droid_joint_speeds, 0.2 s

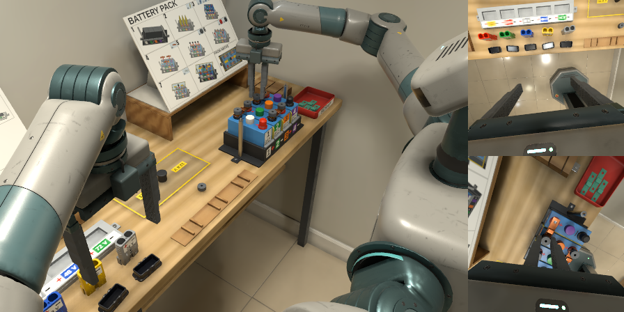R joints 99 59 -91 86 -86 97 -77, 630 -466 134, 0 0 -100, -97 -25 0, 24. L joints 124 56 -92 119 -60 103 -113, 451 287 292, 0 0 -100, 0 -100 0, 128. Torso joints 616. Base. Camera 81 565 803, 41 -67 -62, -85 -53 0

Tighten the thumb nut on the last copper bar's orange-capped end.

[0.02, 0.00, -0.03, 0.00, 0.00, -0.01, 1.99, 1.00, 0.00, 0.00, 0.00, 0.00, 0.00, 0.00, 0.00, 0.00, 0.000, 0.000, 0.000, 0.00]
